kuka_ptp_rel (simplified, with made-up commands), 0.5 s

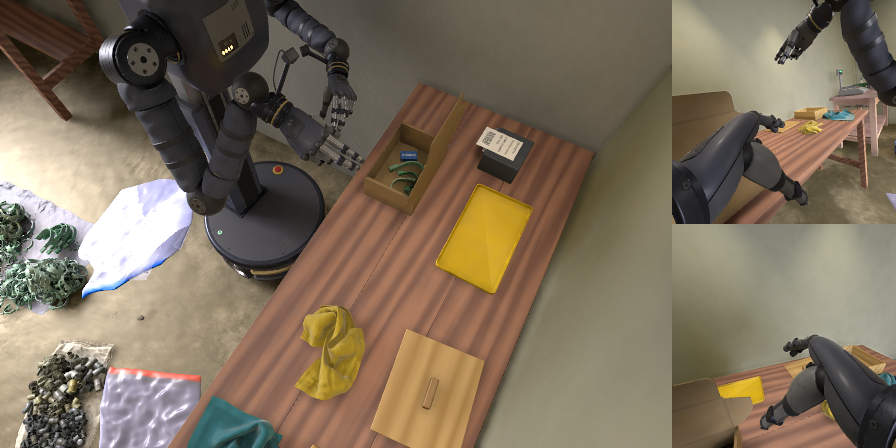R joints 29 15 -29 140 -5 -96 74, 511 -95 1184, 57 46 -68, 80 -50 33, 96, tips 15 -13 123, 24 106 124, 6 106 125, -10 41 66, -22 39 60. L joints -32 23 -3 131 86 -39 -41, 327 81 970, 19 -74 -65, -73 33 -60, 96, tips 15 12 123, 24 -106 124, 6 -106 125, -10 -40 67, -21 -39 60. Torso joints 785. Base. Camera 836 -547 1915, -29 36 -89, 81 58 -3

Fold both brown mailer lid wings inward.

R: PTP_REL {A1 -0.03, A2 0.04, A3 0.08, A4 -0.02, A5 0.07, A6 0.07, A7 0.00}
L: PTP_REL {A1 0.05, A2 -0.02, A3 -0.06, A4 0.00, A5 -0.12, A6 0.01, A7 0.10}
SET_base({forward 0.0, left 0.0, turn_left 15.62})
